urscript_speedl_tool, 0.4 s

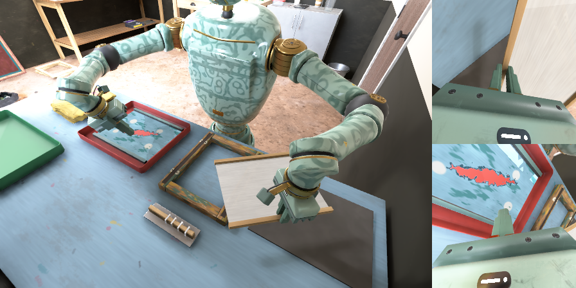R -289 467 551, 41 87 25, 85 -47 22, 0. L 183 473 249, 0 100 -1, -18 1 98, 11. Base. Camera 1349, 2 68 73, 100 -3 0

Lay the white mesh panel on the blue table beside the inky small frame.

speedl(in_tool([-0.023, 0.098, 0.023, -0.89, -0.13, 1.24]), a=5) # right
rq_move(255) # right
speedl(in_tool([0.067, 0.205, 0.005, -0.01, 0.00, -1.21]), a=5) # left
rq_move(255) # left
set_base([0.000, 0.000, 0.000])
